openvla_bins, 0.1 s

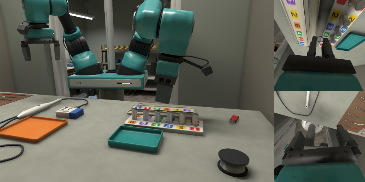R -356 -128 716, 2 97 25, -98 6 -17, 94. L 75 16 534, -14 95 29, -27 25 -93, 19. Camera 217, -2 -97 -25

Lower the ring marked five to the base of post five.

128 128 128 128 128 128 255 115 131 122 125 131 120 35
